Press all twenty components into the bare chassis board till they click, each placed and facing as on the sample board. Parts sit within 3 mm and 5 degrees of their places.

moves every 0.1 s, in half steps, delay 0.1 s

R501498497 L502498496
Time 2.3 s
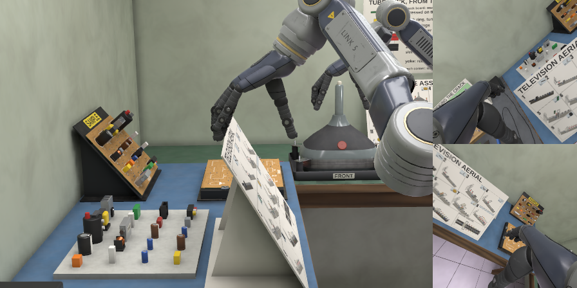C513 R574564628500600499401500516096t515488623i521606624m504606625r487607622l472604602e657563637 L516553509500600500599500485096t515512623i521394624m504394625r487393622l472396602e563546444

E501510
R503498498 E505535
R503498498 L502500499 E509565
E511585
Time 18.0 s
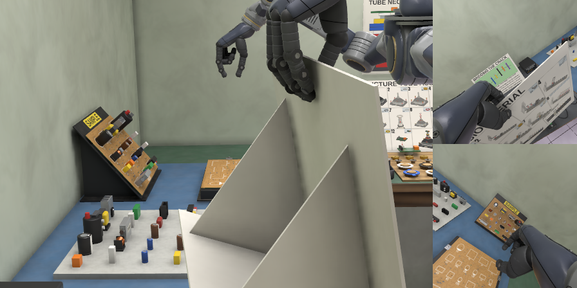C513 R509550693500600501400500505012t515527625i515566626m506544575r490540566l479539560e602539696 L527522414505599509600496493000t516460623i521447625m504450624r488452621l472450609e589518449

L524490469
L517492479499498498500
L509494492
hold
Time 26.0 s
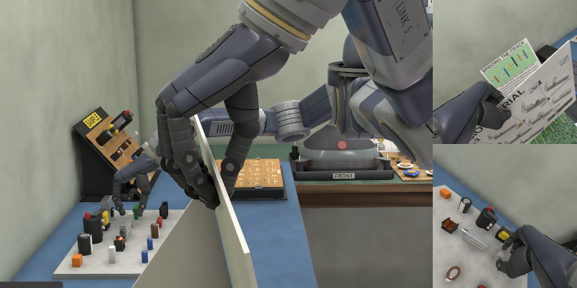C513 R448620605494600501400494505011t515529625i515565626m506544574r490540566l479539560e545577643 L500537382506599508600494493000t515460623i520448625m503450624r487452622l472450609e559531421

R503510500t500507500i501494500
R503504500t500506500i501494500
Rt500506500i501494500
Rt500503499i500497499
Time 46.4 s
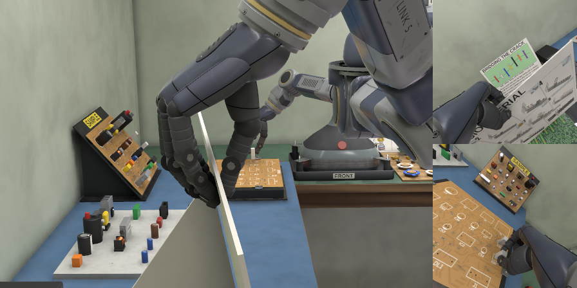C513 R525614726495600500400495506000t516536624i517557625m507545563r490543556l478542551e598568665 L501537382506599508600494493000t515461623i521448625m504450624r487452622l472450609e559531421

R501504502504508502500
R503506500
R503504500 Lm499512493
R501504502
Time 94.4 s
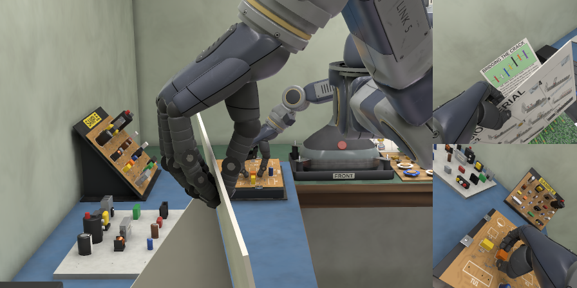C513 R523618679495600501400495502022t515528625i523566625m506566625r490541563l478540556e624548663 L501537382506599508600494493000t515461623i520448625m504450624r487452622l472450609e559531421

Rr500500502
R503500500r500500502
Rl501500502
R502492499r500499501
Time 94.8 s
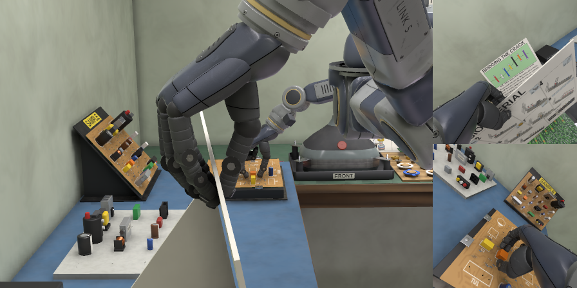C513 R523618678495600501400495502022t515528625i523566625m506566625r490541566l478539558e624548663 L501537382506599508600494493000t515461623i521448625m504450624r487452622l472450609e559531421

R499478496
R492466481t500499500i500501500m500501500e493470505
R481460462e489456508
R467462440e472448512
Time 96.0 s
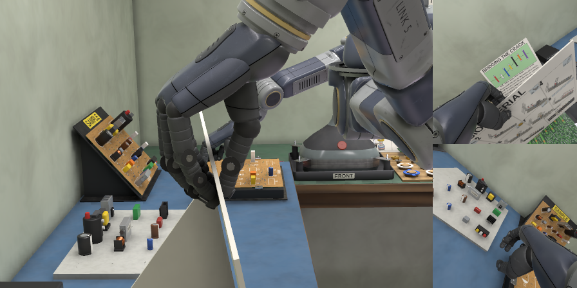C513 R495607630496600501400496504024t515527625i523567625m507567625r490540566l479539559e589538671 L500537382506599508600494493000t515461623i521448625m504450624r487452622l472450609e559531421

R449516404500502503500e392542486 Le500500500
R456522414e399538476
R461524425498502501500
R468524442
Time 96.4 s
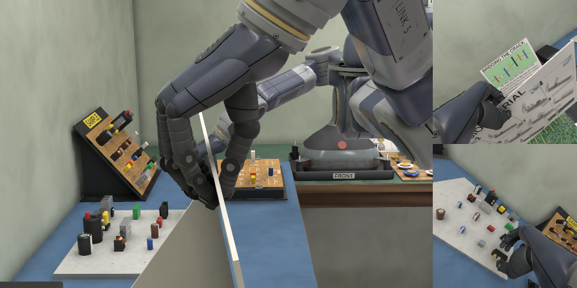C513 R485612610495600501400495505024t515527625i523567625m507567625r490540566l479539559e567547666 L500537382506599508600494493000t515461623i521448625m504450624r487452622l472450609e559531421

R476526456
R486524470
R494522485
R498516494
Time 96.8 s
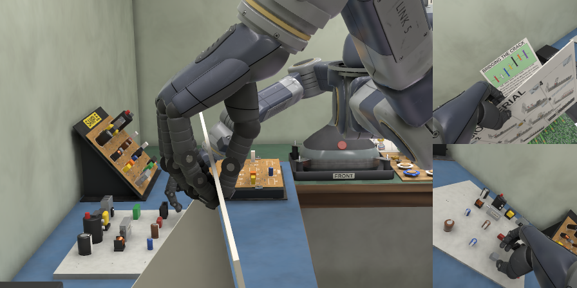C513 R480617603495600500400495506024t515527625i523567625m507567625r490540566l479539559e559553662 L500537382506599508600494493000t515461623i521448625m504450624r487452622l472450609e559531421

R502506499
R503500500
hold
hold
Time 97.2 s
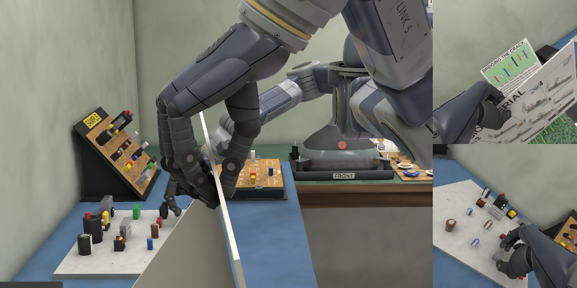C513 R480618603495600500400495505024t515527625i523567625m507567625r490540566l479539559e559554662 L501537382506599508600494493000t515461623i521448625m504450624r487452622l472450609e559531421

hold
hold
R502498503
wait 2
R501498502
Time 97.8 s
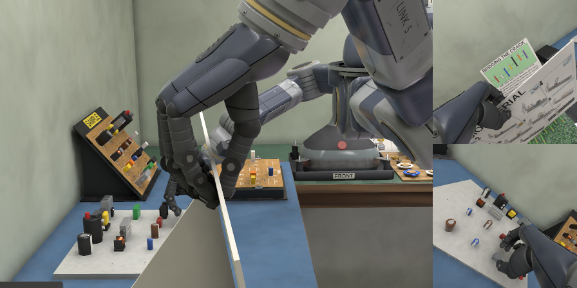C513 R480618603495600500400495505024t515527625i523567625m507567625r490540566l479539559e559554662 L500537382506599508600494493000t515461623i521448625m504450624r487452622l472450609e559531421

Re497496500
hold
hold
R503508500
R504516499500502500500
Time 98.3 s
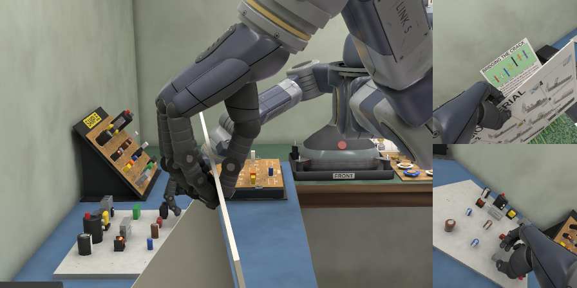C513 R480618603495600500400495505024t515527625i523567625m507567625r490540566l479539559e559554662 L500537382506599508600494493000t515461623i521448625m504450624r487452622l472450609e559531421

R506520501
R504518502t500505500i500496500m500496500
R503514500t500506500i500495500m500495500
R503508500i500495500m500495500e497500500
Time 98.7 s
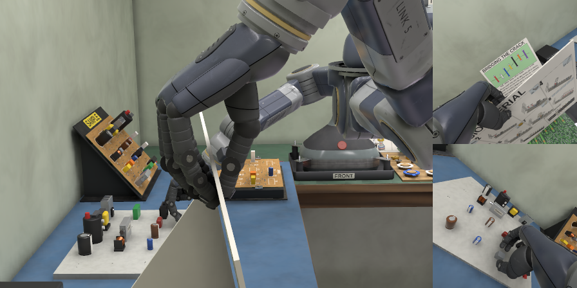C513 R480623603495600500400495506020t515529625i524565625m506565625r490540566l479539559e559557661 L500537382506599508600494493000t515461623i521448625m504450624r487452622l472450609e559531421

Rt500505500i500495500m500495500 Lr502505497
Rt500505500i500495500m500495500
Rt500505500i500495500m500495500
R503500500t501504499i500498499m500498499
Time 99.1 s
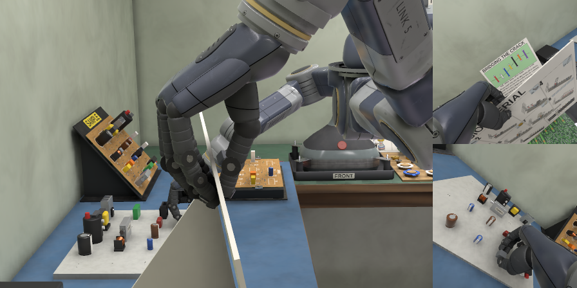C513 R481623603495600500400495506010t515534625i524559626m507560626r490540566l479539559e558556661 L500537382506599508600494493000t515461623i521448625m504450624r488452621l472450609e559531421

Rt501512496i499495498m499495497r500500498l500500498 Lr500504498
Rt502520492i498492496m499492495r500500497
Rt502522491i498490496m499490495r500500497l501500497
Ri498489496m500489495r500500497
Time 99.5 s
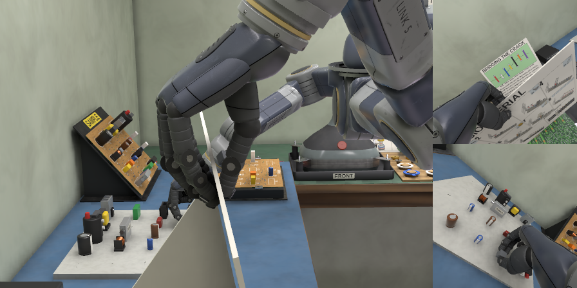C513 R481623603495600500400495506008t515536624i523559625m506559625r490540564l479539558e558556661 L500537382506599508600494493000t515461623i521448625m504450624r488452621l472450609e559531421

R501496502r500500497l501500498 Lm501508496r501505497
R502484503r500500497l500500498
R505470507r500500497l500500498
R511456522
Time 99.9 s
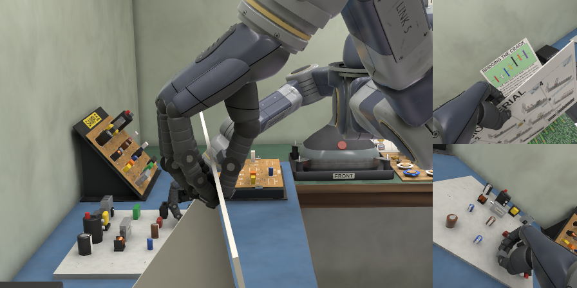C513 R481621603495600500400495506007t515536624i523558625m507559625r490540561l479539555e559554662 L500537382506599508600494493000t515461623i521448625m504450624r488452621l472450609e559531421

R518446543r500501497l500501498e536454523
R530448570e565446532
R539458593e592448536
R544468606r499501499l500501499e602452530
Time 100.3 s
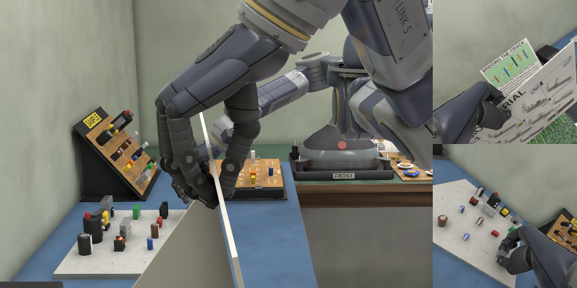C513 R485611614495600500400495506007t515536624i523558625m507559625r490541558l479540553e573544668 L500537382506599508600494493000t515461623i521448625m504450624r488452621l472450609e559531421

R547476611e603454517 Le500496500
R548484613e602456509
R547492614t503521492r500501499l500501499e590462500
R547498614e579470493
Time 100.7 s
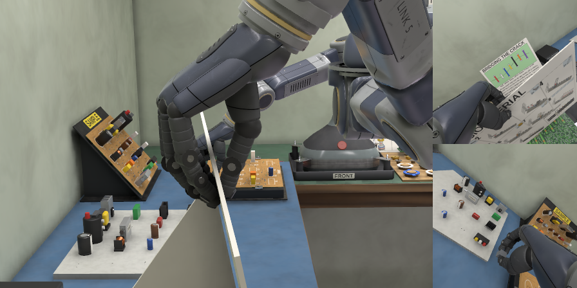C513 R495606639495600500400495506007t515536624i523558625m507559625r490541557l478541552e595535671 L501537382506599508600494493000t515461623i521448625m504450624r488452621l472450609e559531421

R545502612
R545506608500498500500
R542512600
R537516587e541536493
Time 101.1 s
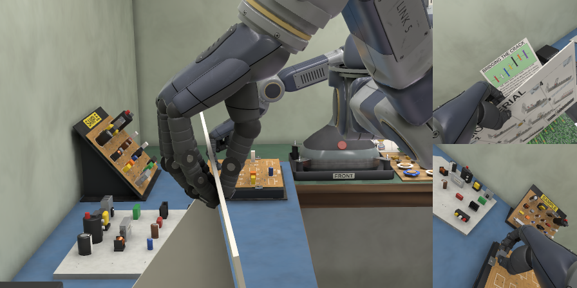C513 R504606660495600500400495506007t515536624i523559625m507559625r490542556l478542551e607534669 L501537382506599508600494493000t515461623i521448625m504450624r488452621l472450609e559531421

R532520573e530536494
R523524557e517532496
R517528542e512530496 Lr501504498
R512526524e502520499
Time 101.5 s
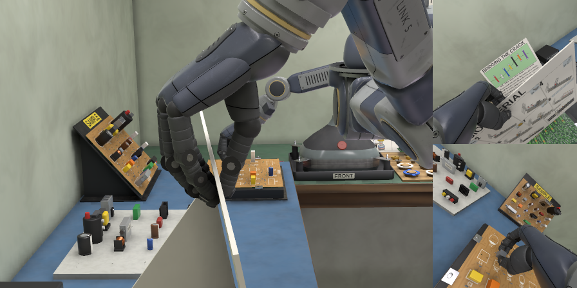C513 R510612677495600500400495506007t515536624i523559625m507559625r490542556l478542551e614544667 L500537382506599508600494493000t515461623i521448625m504450624r488452621l472450609e559531421

R507522510
hold
R501502502
hold
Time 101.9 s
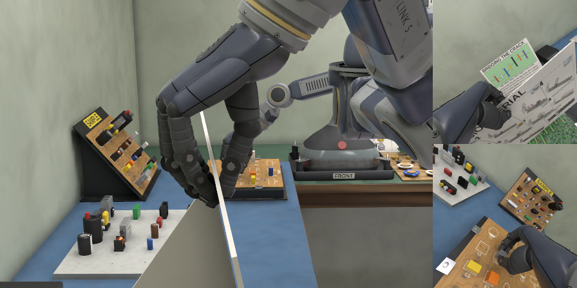C513 R511616679495600500400495506007t515536624i523559625m507559625r490542556l478542551e614545667 L500537382506599508600494493000t515461623i521448625m504450624r488452621l472450609e559531421

R503500500
hold
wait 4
R503502500
R503504500500502500500
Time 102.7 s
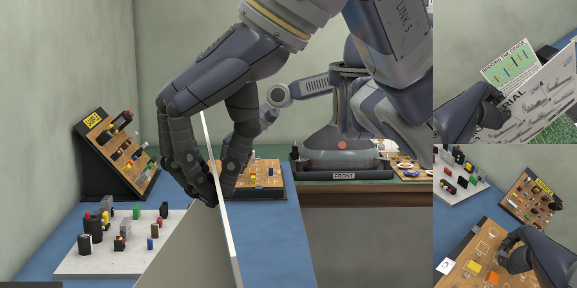C513 R511616679495600500400495506007t515536624i523559625m507559625r490542556l478542551e614545667 L500537382506599508600494493000t515461623i521448625m504450624r488452621l472450609e559531421

R504504502
R503504500
R503504500
R503506500
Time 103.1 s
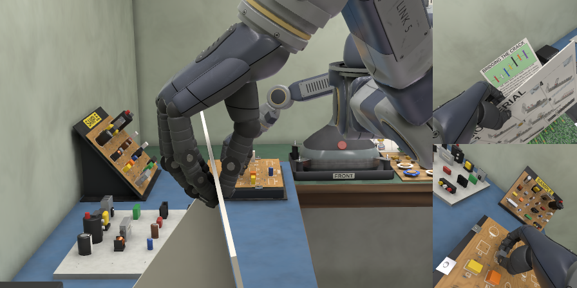C513 R512617679495600500400495507007t515536624i523558625m507559625r490542556l478542551e614546667 L500537382506599508600494493000t515461623i521448625m504450624r488452621l472450609e559531421

R503506500 Lt503466482m501509495r500503499
R503506500
R503506500
Lr501505498
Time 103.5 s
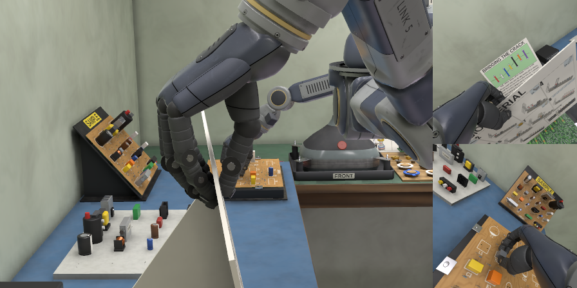C513 R512618679495600501400495507007t515536624i523558625m507559625r490542556l478542551e614546667 L501537382506599508600495493000t515461623i521448625m504450624r487451622l472450609e559531421

hold
hold
R503512500
R503518500
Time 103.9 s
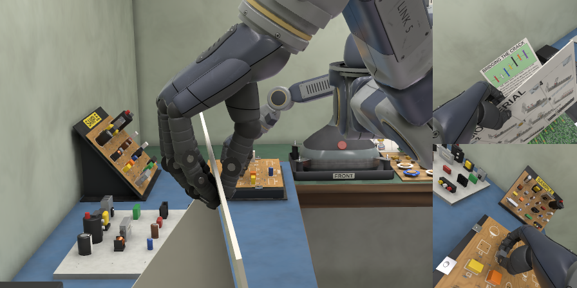C513 R512618679494600501400494507007t515536624i523558625m507558625r490542556l478542551e614547667 L501537382506599508600495493000t515461623i521448625m504450624r488452622l472450609e559531421

R503520500
R503524500
R503528500
R503528500
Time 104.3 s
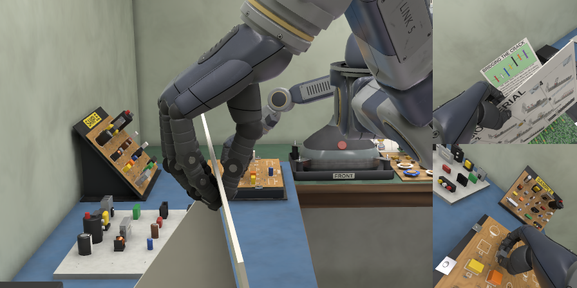C513 R512618679494600501400493507007t515536624i523558625m507558624r490542556l478542551e614548667 L501537382506599508600495493000t515461623i521448625m504450624r488452622l472450609e559531421

hold
R503528500
hold
hold
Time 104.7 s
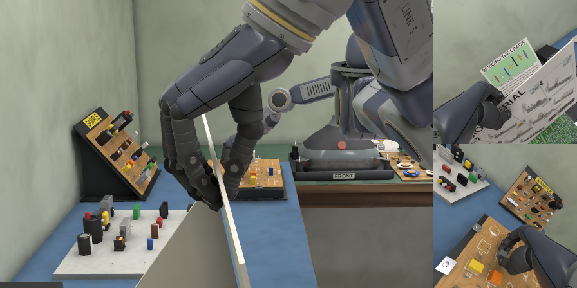C513 R512618679493600501400493507007t515536624i523558625m507558624r490542556l478542551e614548667 L501537381506599509600495493000t515461623i521448625m504450624r488452622l472450609e559531421

R503518500
R503508500
R503502500
R503498500
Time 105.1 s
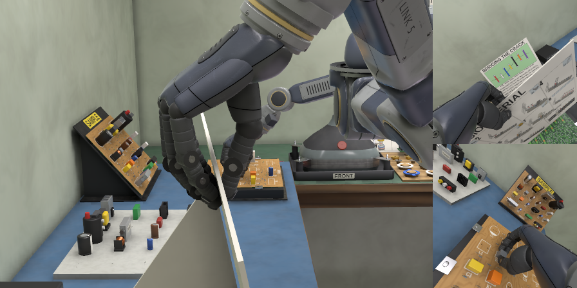C513 R512618679495600501400495507007t515536624i523558625m507558625r490542556l478542551e614547667 L501537382506599508600495493000t515461623i521448625m504450624r488452622l472450609e559531421

R503496500
R503494500
hold
hold
